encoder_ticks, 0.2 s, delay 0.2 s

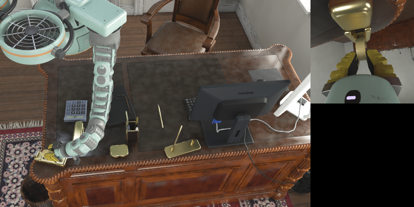R joints 60 10 -1 16 -57 -32 -90, 257 -419 90, -74 -37 -57, 44 -90 0, 15. Torso joints 659. Camera 1015 -814 1503, -31 53 -79, 80 59 8
2736,2166,2035,2226,1396,1686,1021,15,659

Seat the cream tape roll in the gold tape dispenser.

2740,2167,2034,2217,1402,1692,1044,7,659
